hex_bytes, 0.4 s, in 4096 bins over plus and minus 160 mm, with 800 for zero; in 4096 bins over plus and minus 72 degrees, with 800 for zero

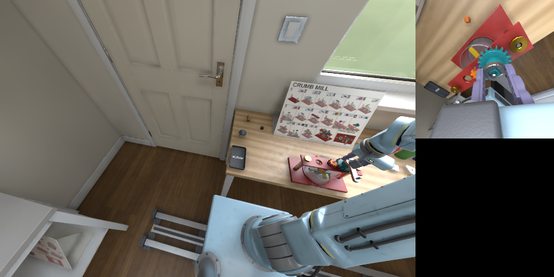R 562 496 267, 0 99 12, 73 8 -68, 33. Base. Camera 660, 0 80 60, 100 0 0

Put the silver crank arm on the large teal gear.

8038007FC80A80D7FF565800800800
